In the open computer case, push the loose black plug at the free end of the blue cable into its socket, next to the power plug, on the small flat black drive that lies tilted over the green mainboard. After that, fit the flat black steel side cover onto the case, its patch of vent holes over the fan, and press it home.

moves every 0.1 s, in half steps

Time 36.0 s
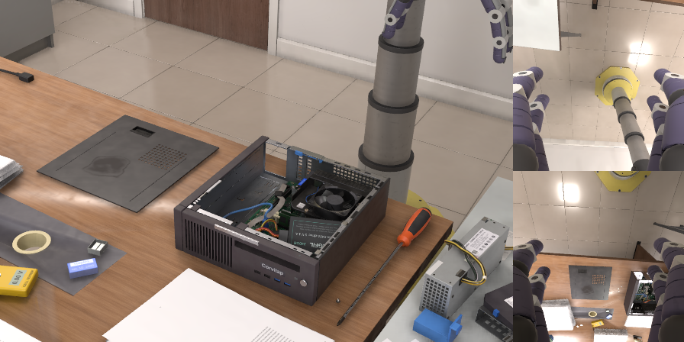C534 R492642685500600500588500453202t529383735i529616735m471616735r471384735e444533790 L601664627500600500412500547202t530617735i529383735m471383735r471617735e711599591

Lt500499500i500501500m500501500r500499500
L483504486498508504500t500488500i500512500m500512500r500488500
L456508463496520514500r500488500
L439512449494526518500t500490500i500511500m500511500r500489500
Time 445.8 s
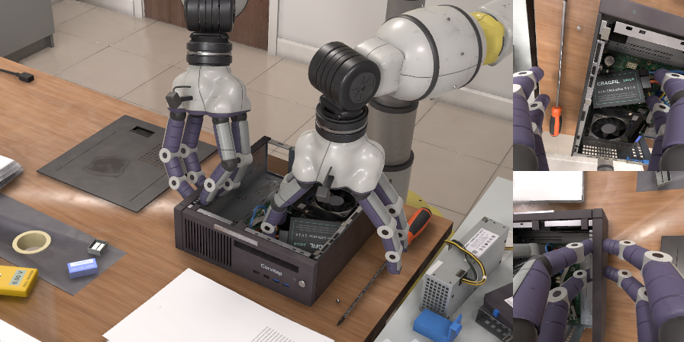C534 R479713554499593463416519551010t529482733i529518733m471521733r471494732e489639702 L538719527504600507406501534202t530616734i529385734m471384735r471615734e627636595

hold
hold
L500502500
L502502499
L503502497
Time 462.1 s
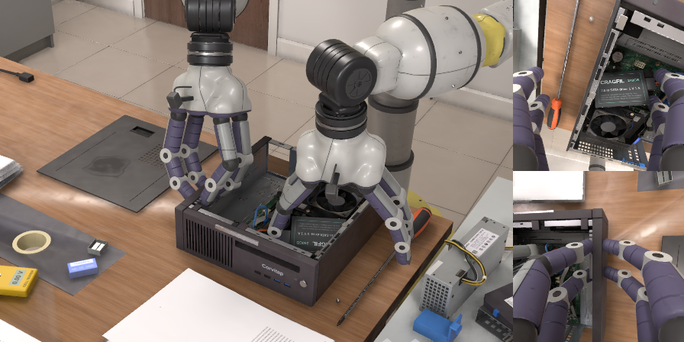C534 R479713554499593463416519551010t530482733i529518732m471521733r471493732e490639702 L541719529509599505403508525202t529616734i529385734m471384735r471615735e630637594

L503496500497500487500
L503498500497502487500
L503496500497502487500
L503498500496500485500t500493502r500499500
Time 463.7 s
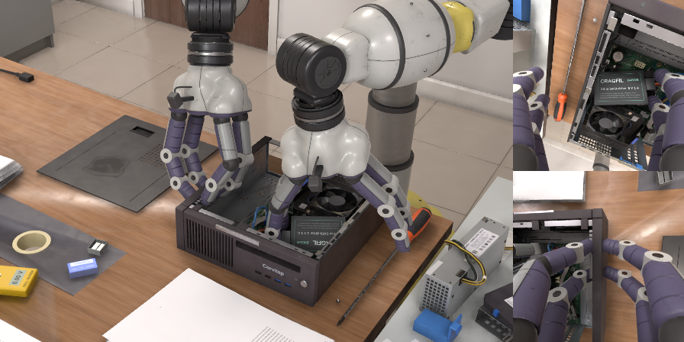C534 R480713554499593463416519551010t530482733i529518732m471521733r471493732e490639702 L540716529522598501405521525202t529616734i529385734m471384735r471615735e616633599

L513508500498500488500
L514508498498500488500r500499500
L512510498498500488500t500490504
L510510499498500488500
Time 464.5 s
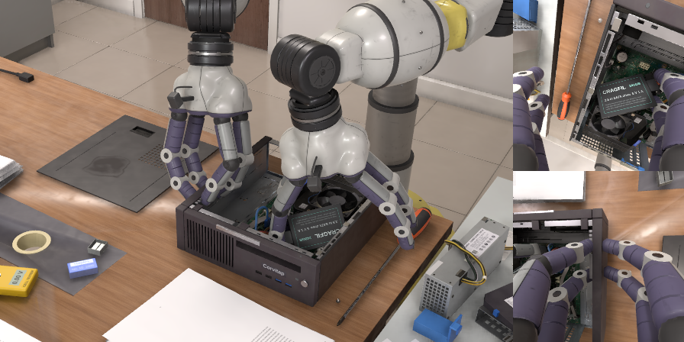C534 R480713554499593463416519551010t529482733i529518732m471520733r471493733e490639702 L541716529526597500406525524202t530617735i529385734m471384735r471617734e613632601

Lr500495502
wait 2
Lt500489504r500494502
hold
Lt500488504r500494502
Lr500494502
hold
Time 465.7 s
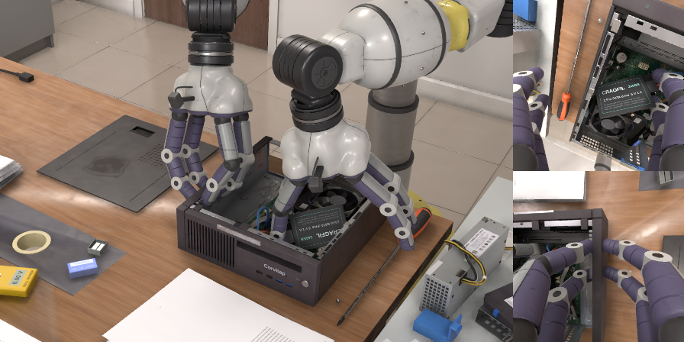C534 R480713554499593463416519550010t529482733i529518732m471520733r471493733e490639702 L541716529525597501406524524202t529613736i529385734m471384735r471615735e615632600

L506508501499500493500t500492502
L504506502501500494500t500493502
L504506502499500496500t500494501
L503506500500500497500t500497501r500497501
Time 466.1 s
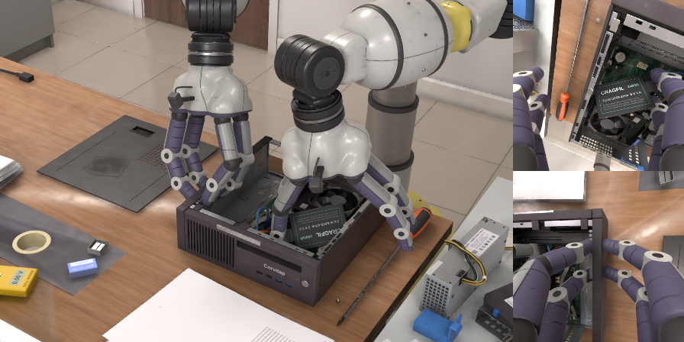C534 R480713554499593463416519551010t529482733i529518732m471521733r471493733e490639702 L541716529523597501406522524200t530610736i529385734m471384735r471614735e615632600

L502504499502500499500t500498501
L500504500500502500500t499500500r500498501
L500502500498502501500t499502499
L500502500500502503500t499503499
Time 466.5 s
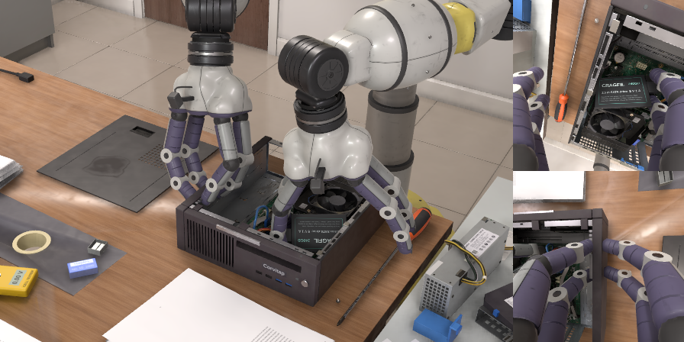C534 R480713554499593463416519551010t529482733i529518732m471521733r471493733e490639702 L541717529521598502405520525199t529609736i529385734m471384735r471613735e617633599

L497502500503502503500t500504499r500499501
L497502500503502503500t500504499r500499500
L496500501501502504500t500504499r500499500
L497500500499502506500t500503499r500500499
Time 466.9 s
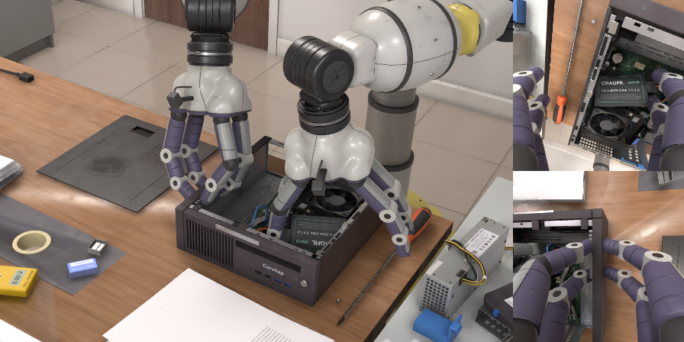C534 R479713554499593463416519551010t529482733i529518732m471521733r471493733e489639702 L540717529518598503405516526202t529614735i529385734m471384735r471613735e619633598

L497500497499504506500t500503499r500502499
L498500494502504506500t500501499
L497500497504504507500r500502500
L499502496502504506500
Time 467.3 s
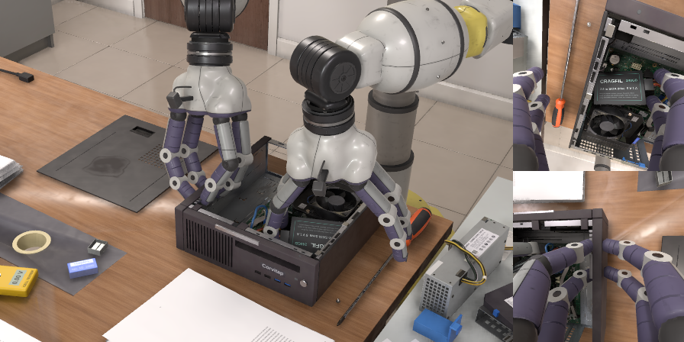C534 R479713554499593463416519551010t529482733i529518732m471521733r471493733e490639702 L539717528513599504405512529202t529616734i529385734m471384735r471615735e621634597

L499502496502506506500
L498500494501504507500t500500501
L498500494501504507500
L499500496502504506500
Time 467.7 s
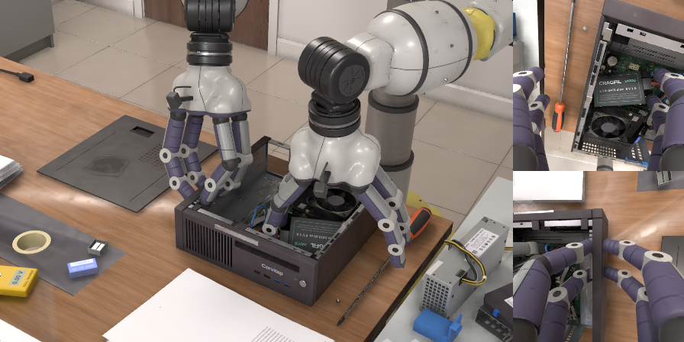C534 R479713554499593463416519551010t529482733i529518732m471521733r471493733e489639702 L538717526509600504406507533202t529616735i529385734m471384735r471615735e624635596

hold
hold
hold
hold
L501502502
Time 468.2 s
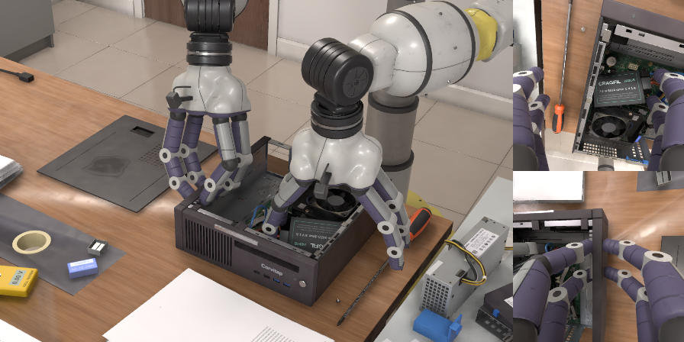C534 R479713554499593463416519551010t529482733i529518732m471521733r471493733e489639702 L538718526508600505406506534202t529616735i529385734m471384735r471615735e624635596

L503506503501500502500
L503506503
L501504502500500503500
L500504503
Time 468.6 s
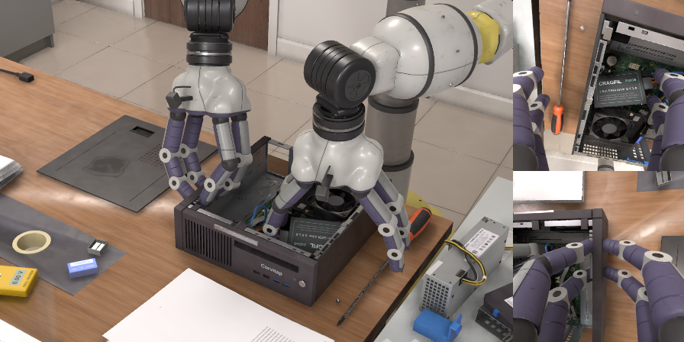C534 R479713554499593463416519551010t529482733i529518732m471521733r471493733e489639702 L538719527507600505406504534202t529616735i529385734m471384735r471615735e626636595

L503506503501500502500
hold
L503504500
L503506500500500500500
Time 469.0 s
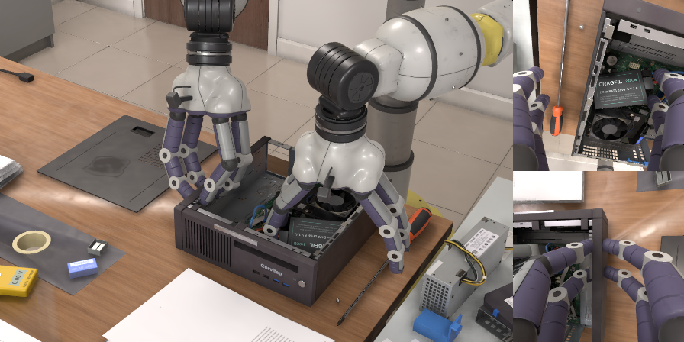C534 R479713554499593463416519551010t529482733i529518732m471521733r471493733e489639702 L539720527505600506406503534202t529616735i529385734m471384735r471615735e628637595

L501506502t500499500
L501506502500500500500
L501506502
Lt500498500
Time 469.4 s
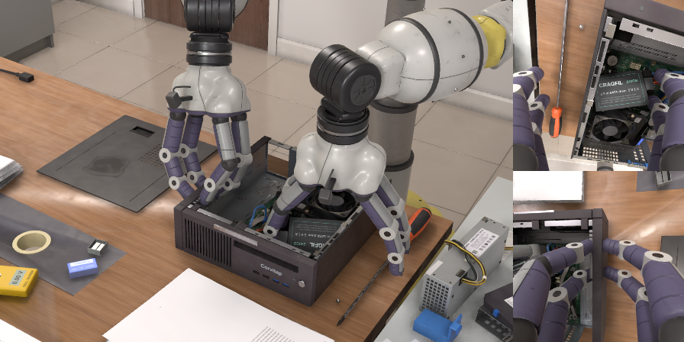C534 R479713554499593463416519551010t529482733i529518732m471521733r471493733e489639702 L539721527504600506406502534202t529616734i529385734m471384735r471615735e629637594

L500504500
L498502501
L498502501
L498502501
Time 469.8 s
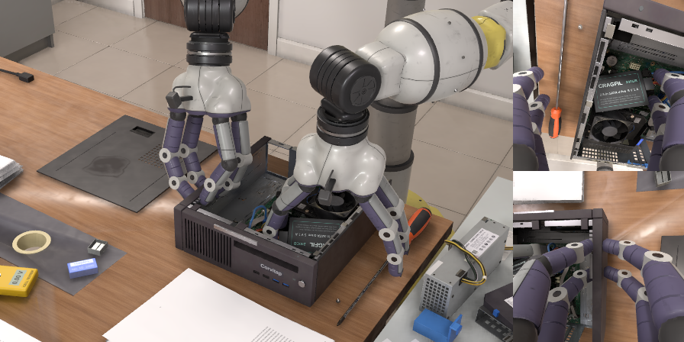C534 R479713554499593463416519551010t529482733i529518732m471521733r471493733e489639702 L538721527504600506406502534202t529615734i529385734m471384735r471615735e628638594

L498502501
L498502501
L497502503
hold
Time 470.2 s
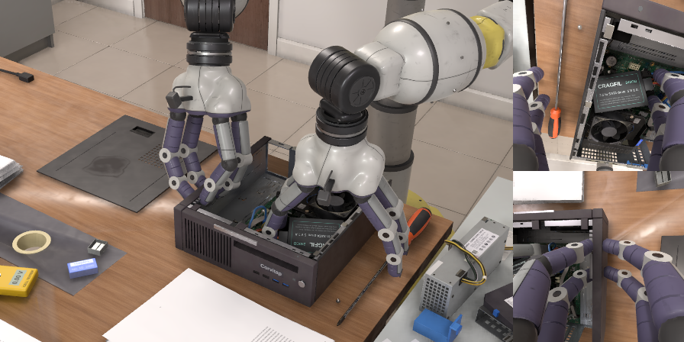C534 R479713554499593463416519551010t529482733i529518732m471521733r471493733e489639702 L538721527504600506406502534202t529615734i529385734m471384735r471615735e628637595

hold
Lt500501500
hold
hold
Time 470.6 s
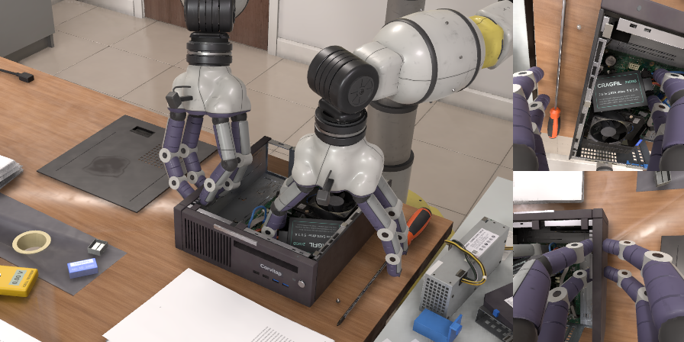C534 R479713554499593463416519551010t529482733i529518732m471521733r471493733e489639702 L538721527504600506406502533202t529615734i529385734m471384735r471615735e628637595

Lr500500499
hold
L498500501
hold
L498502501t501500501
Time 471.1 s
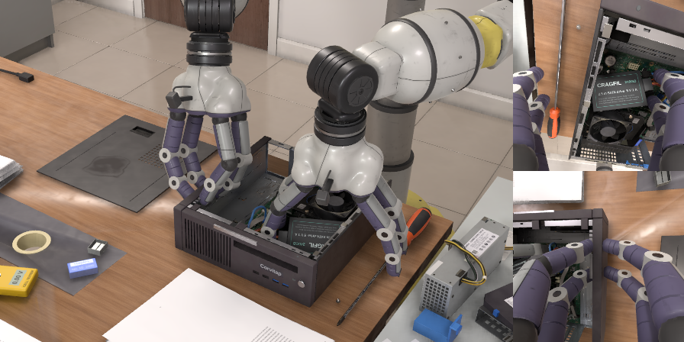C534 R479713554499593463416519551010t529482733i529518732m471521733r471493733e489639702 L538721528504600506406502533202t529615734i529385734m471384735r471615734e627637595

hold
Lr500501500
L500500500r500501501
Lt499500500
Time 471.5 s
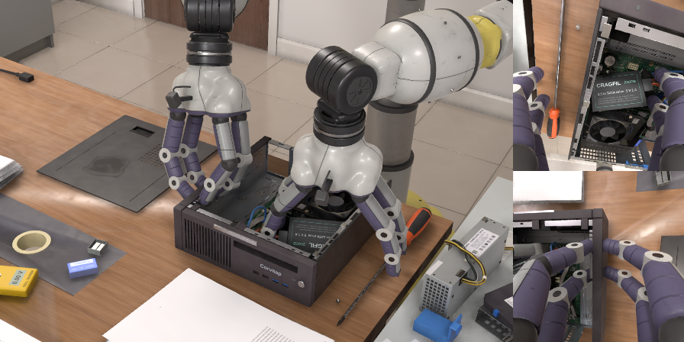C534 R479713554499593463416519551010t529482733i529518732m471521733r471493733e489639702 L537721528505600506406502534202t530616735i529385734m471384735r471615734e627637595

L503500500
hold
L504500499
Lt500499500
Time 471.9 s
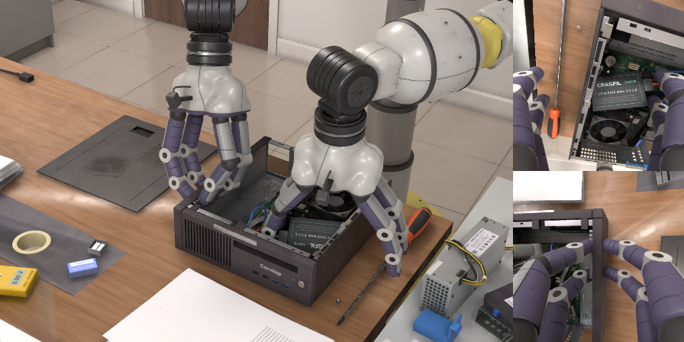C534 R479713554499593463416519551010t529482733i529518732m471521733r471493733e489639702 L538721527505600506406502533202t530616735i529385734m471384735r471616735e627637595

L504498499
L504498499r500500499
L504498499t500498500
hold
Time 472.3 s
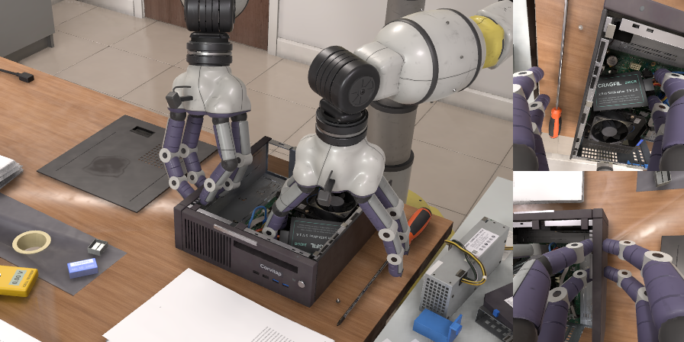C534 R479713554499593463416519551010t529482733i529518732m471521733r471493733e489639702 L538721527505600506406502533202t530617734i529385734m471384735r471615735e628637595

L503498500500500500500t499497500
hold
L502496499t499497501
Lt500496501
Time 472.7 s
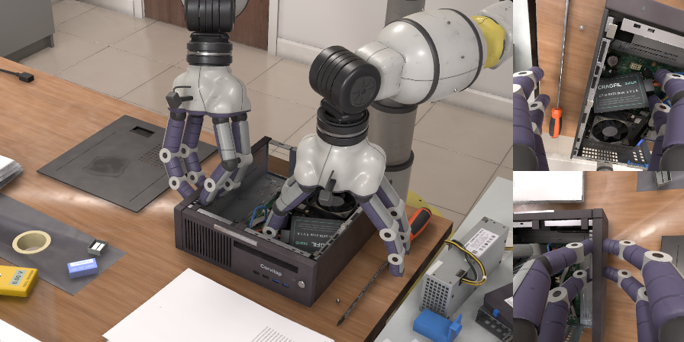C534 R479713554499593463416519551010t529482733i529518732m471521733r471493733e489639702 L539721527505600506406502533202t529617733i529385734m471384735r471616734e628637594

L500494500t500496502
L500494500
L497494500501500502500
L497496500
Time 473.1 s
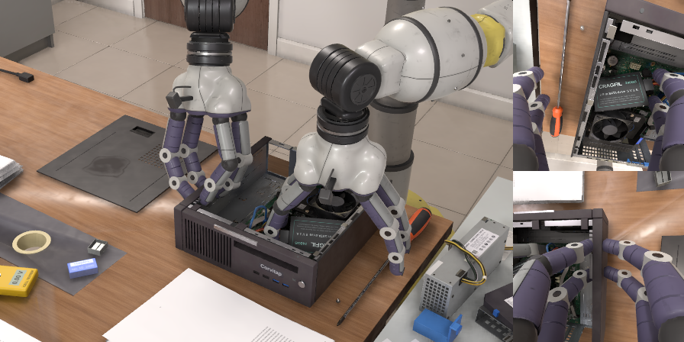C534 R479713554499593463416519551010t529482733i529518732m471521733r471493733e489639702 L539720527504600506406502533202t529614735i529385734m471384735r471616734e628637595

hold
Lt500501500
hold
hold
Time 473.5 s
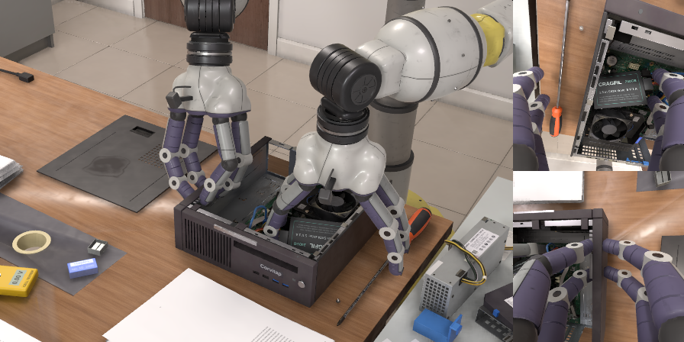C534 R479713554499593463416519551010t529482733i529518732m471521733r471493733e489639702 L538720527504600507406502533202t529614735i529385734m471384735r471616734e627637595

L498502501t500501499
Lt500501499
L496504501
L497504500t500501500
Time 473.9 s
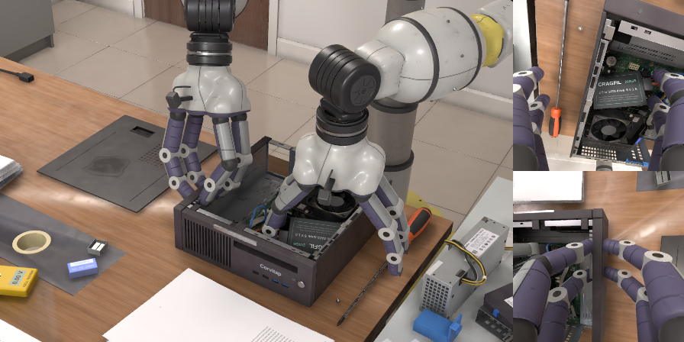C534 R479713554499593463416519551010t529482733i529518732m471521733r471493733e489639702 L538720527504600507406502533202t529615734i529385734m471384735r471616734e627637595

L498504501
L500504500
L500504500
hold
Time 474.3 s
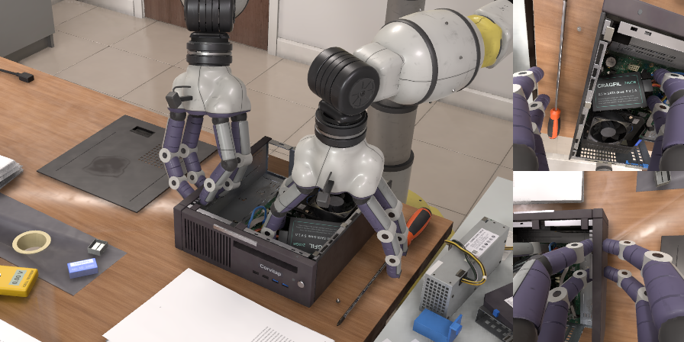C534 R479713554499593463416519551010t529482733i529518732m471521733r471493733e489639702 L538721527504600507406501533202t529615734i529385734m471384735r471616734e626637595

L500504503
hold
L498502501
L497502500
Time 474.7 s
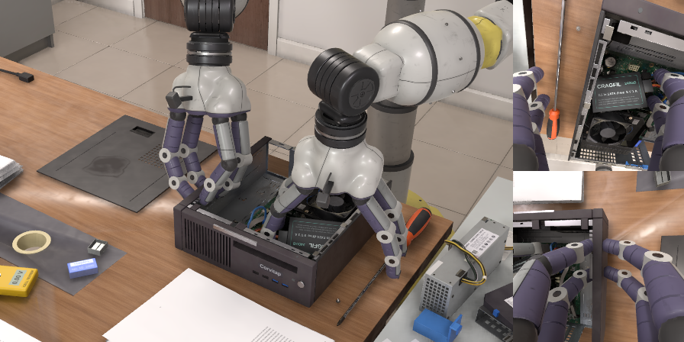C534 R479713554499593463416519551010t529482733i529518732m471521733r471493733e489639702 L537722527504600507406501533202t529615735i529385734m471384735r471616734e626637595

L496500501
L494500502
hold
L494500502
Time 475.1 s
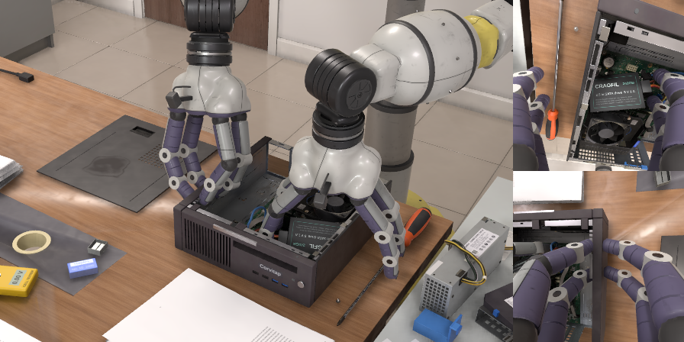C534 R479713554499593463416519551010t529482733i529518732m471521733r471493733e489639702 L536722527504600507406502533202t529615735i529385734m471384735r471616734e625637596

hold
L494498502r500500501
L494498502
Lt501501500
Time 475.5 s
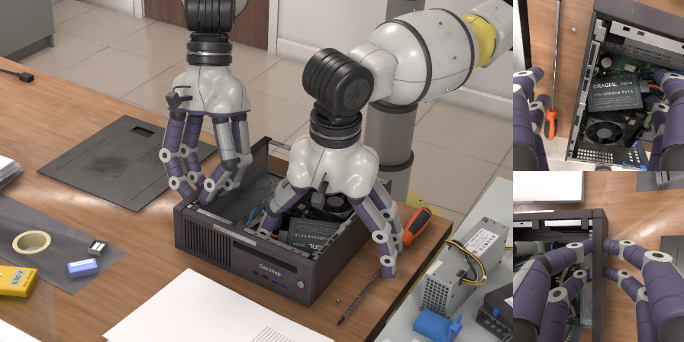C534 R479713554499593463416519551010t529482733i529518733m471521733r471493733e489639702 L535722527504600507406502533202t529615735i529385734m471384735r471614735e624637596

L497500500
Lr500502499
hold
hold
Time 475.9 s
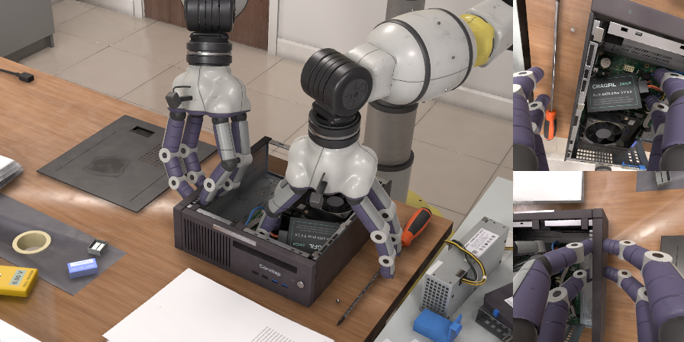C534 R479713554499593463416519551010t529482733i529518733m471521733r471493733e489639702 L535722527504600507406502533202t530615735i529385734m471384735r471614736e623637597

L503498500t499500499r500503498
hold
L504498499r500504498
L504498499
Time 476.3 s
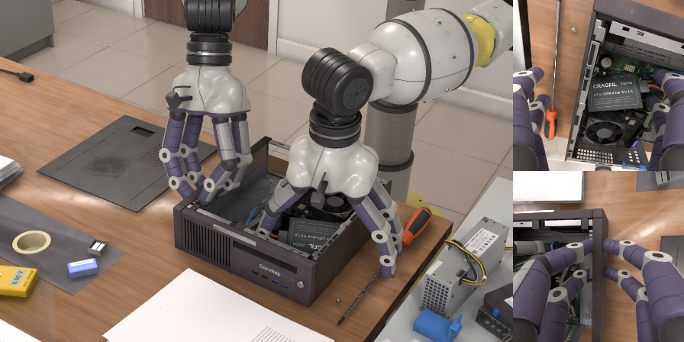C534 R479713554499593463416519551010t529482733i529518733m471521733r471493733e489639702 L536722527504600506406502533202t529616734i529385734m471384735r471615734e624637596

L504498499t500500501
L503500500
L503500500
L504498502
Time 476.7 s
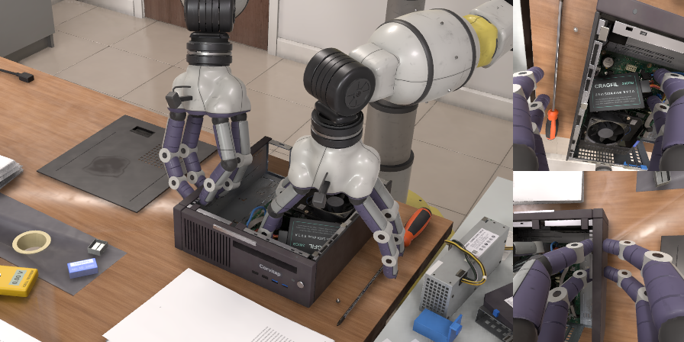C534 R479713554499593463416519551010t529482733i529518733m471521733r471493733e489639702 L536722527504600506406502533202t529616735i529385734m471384735r471616734e625637596

L506498501t500499500r500501500
hold
L503500500
L503500500r500499501
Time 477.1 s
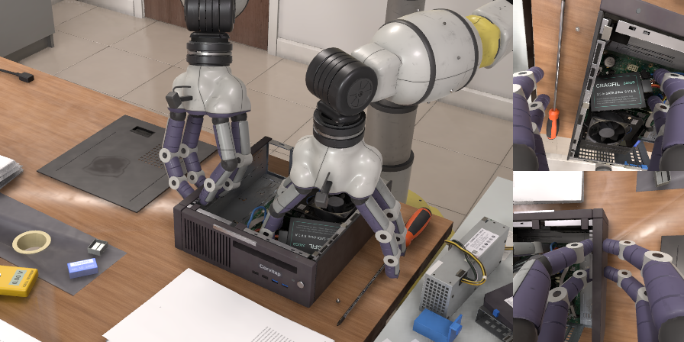C534 R479713554499593463416519551010t529482733i529518733m471521733r471493733e489639702 L537722527504600507406502533202t529615735i529385734m471384735r471617734e626637595

hold
hold
Lr500499501
Lr500498501
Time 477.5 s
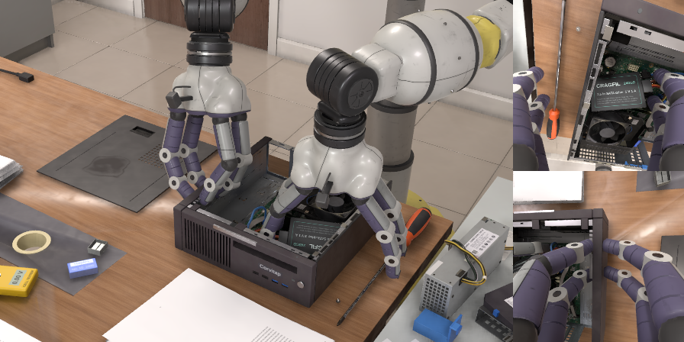C534 R479713554499593463416519551010t529482733i529518733m471520733r471493733e489639702 L537722527504600507406502533202t529615735i529385734m471384735r471617735e626637595

Lr500498500
L501498502
Re482506510 L503498503
hold
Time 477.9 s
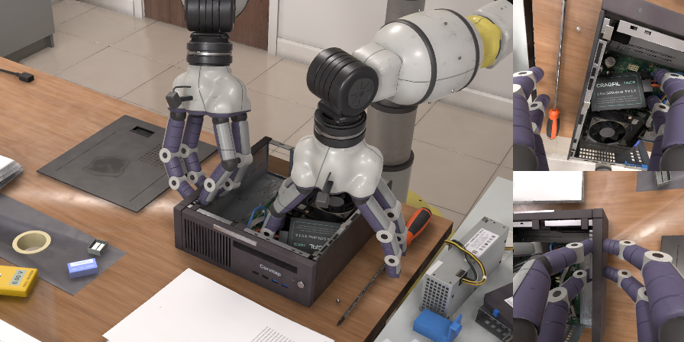C534 R479713554499593463416519551010t529482733i529518732m471520733r471493733e489639702 L537721527504600506406502533202t529615735i529385734m471384735r471615734e626637595

L501498504500502500500
L503498503
hold
L503500500
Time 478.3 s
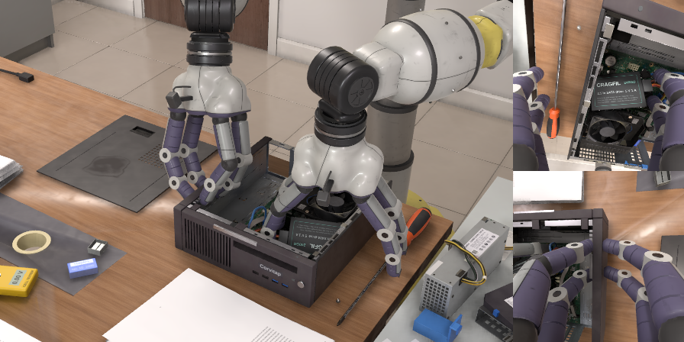C534 R479713554499593463416519551010t529482733i529518732m471520733r471493733e489638702 L538721527504600506405502533202t529615735i529385734m471384735r471616734e627637595

L504500502
L504500502
Ri501462481m501464482r501524488
hold
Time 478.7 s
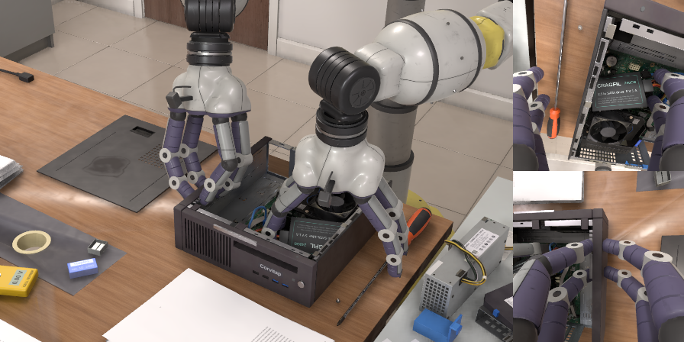C534 R479713554499593463416519551010t529482733i529518732m471520733r471493733e489638702 L538721527504600506405502532202t529616734i529385734m471384735r471616734e628637595

hold
Ri501462481m501464482r501524488 L503500500
L502500499r500498501
Ri501462481m501464482r501524488 L500500497
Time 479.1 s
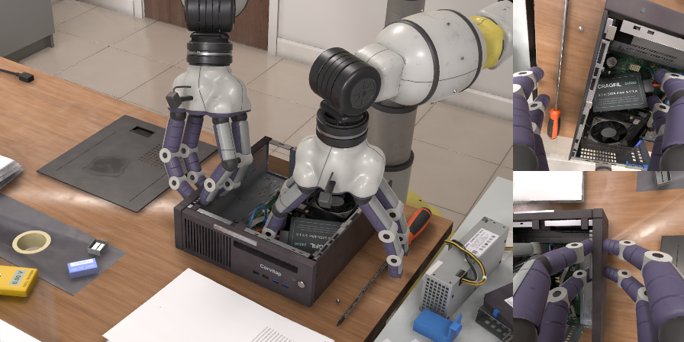C534 R479713554499593463416519551010t529482733i529518732m471520733r471493733e489638702 L538721527504600506405502533202t529616734i529385734m471384735r471615734e627637595

Ri501462481m501464482r501524488
Ri501462481m501464482r501524488 L500500497
Ri501462481m501464482r501524488 L500498497
Ri501462481m501464482r501524488 L499498498t500498501
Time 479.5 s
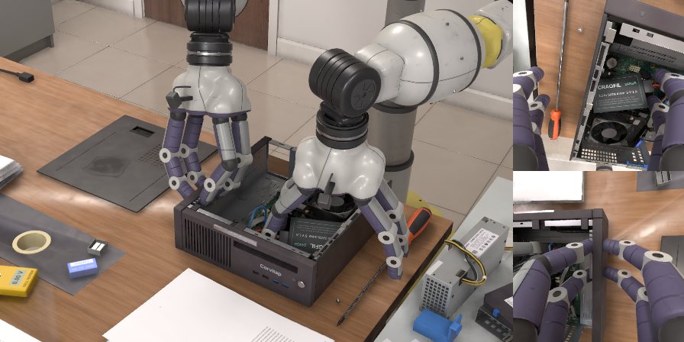C534 R479713554499593463416519551010t529482733i529518732m471521733r471493733e489638702 L538721526504600507406501533202t529616734i529385734m471384735r471614735e626637595

Ri501462481m501464482r501524488 Lr500501500
Rt500535480i501462481m501464482r501524488 L500500500
Ri501462481m501464482r501524488
Ri501462481m501464482r501524488
